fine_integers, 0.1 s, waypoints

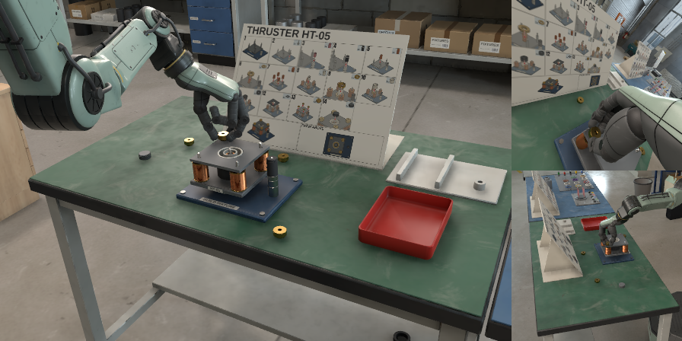R 578 209 108, 1 0 -100, 71 -70 0, 14, tips 17 41 148, 31 73 150, 8 75 150, -13 49 76. Base. Camera -84 -589 565, 61 64 -47, 71 -71 -5
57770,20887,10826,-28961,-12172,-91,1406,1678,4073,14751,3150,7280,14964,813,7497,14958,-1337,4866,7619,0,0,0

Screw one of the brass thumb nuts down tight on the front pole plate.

57750,20800,10914,-30673,-6975,-52,38,2533,7712,13128,2757,5449,14241,719,5497,14007,-1337,4864,7235,-73,-2,2
